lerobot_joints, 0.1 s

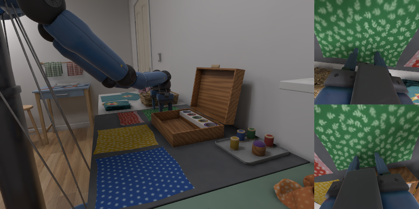R joints -28 46 44 0 -90 -50, 615 69 21, 0 0 -100, 98 -21 0, 48. L joints 2 38 59 0 -97 -104, 651 235 20, 0 0 -100, -98 21 0, 50. Torso joints 660. Base. Camera 108 -828 332, 44 87 -24, 89 -46 -4
{"right_j1.pos": -28.0, "right_j2.pos": 46.4, "right_j3.pos": 43.8, "right_j4.pos": 0.1, "right_j5.pos": -90.0, "right_j6.pos": -49.7, "right_grip.pos": 52, "left_j1.pos": 1.9, "left_j2.pos": 37.9, "left_j3.pos": 59.3, "left_j4.pos": -0.1, "left_j5.pos": -97.2, "left_j6.pos": -104.2, "left_grip.pos": 53, "t1.pos": 659.8, "forward.pos": 0.0, "left.pos": 0.0, "turn_left.pos": 0.0}

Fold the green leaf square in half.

{"right_j1.pos": -28.0, "right_j2.pos": 46.6, "right_j3.pos": 42.2, "right_j4.pos": 0.1, "right_j5.pos": -88.6, "right_j6.pos": -49.7, "right_grip.pos": 52, "left_j1.pos": 1.9, "left_j2.pos": 37.9, "left_j3.pos": 58.2, "left_j4.pos": -0.1, "left_j5.pos": -96.0, "left_j6.pos": -104.2, "left_grip.pos": 53, "t1.pos": 659.8, "forward.pos": 0.1, "left.pos": 0.0, "turn_left.pos": 0.0}
